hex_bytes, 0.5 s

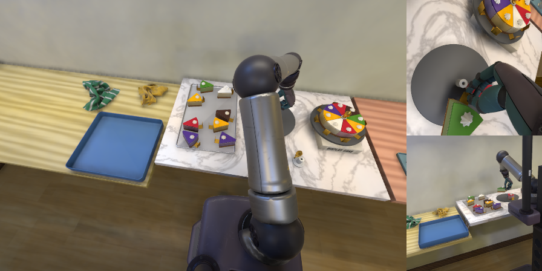R 349 625 565, -36 93 9, 90 37 -24, 0, tips 15 40 124, 24 53 125, 5 53 125, -10 42 56, -22 42 51. Base. Camera 740, 0 85 53, 100 0 0

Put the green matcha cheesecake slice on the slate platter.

8DDD136C47F77B9735FFF800800800800800800800800800800800800800800800800800800
